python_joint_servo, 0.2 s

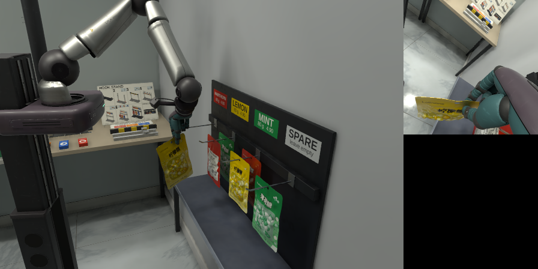R joints -22 55 -43 108 -111 -77 14, 418 27 1126, 0 0 -100, -27 96 0, 0, tips 14 40 124, 17 55 126, 6 44 70, -10 41 62, -22 40 56. Torso joints 976. Camera 438 -947 1522, 7 93 -36, 100 -8 0
arm.servo_j([-0.390, 0.952, -0.746, 1.881, -1.941, -1.349, 0.238])
arm.gripper.move(0.000)
arm.move_thumb(0.014, 0.040, 0.124)
arm.move_index(0.017, 0.055, 0.126)
arm.move_middle(0.006, 0.044, 0.070)
arm.move_ring(-0.010, 0.041, 0.062)
arm.move_little(-0.022, 0.040, 0.056)
torso.move(0.976)

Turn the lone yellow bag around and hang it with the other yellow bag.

arm.servo_j([-0.320, 0.953, -0.763, 1.901, -1.853, -1.334, 0.311])
arm.gripper.move(0.001)
arm.move_thumb(0.015, 0.043, 0.123)
arm.move_index(0.017, 0.052, 0.125)
arm.move_little(-0.021, 0.040, 0.057)
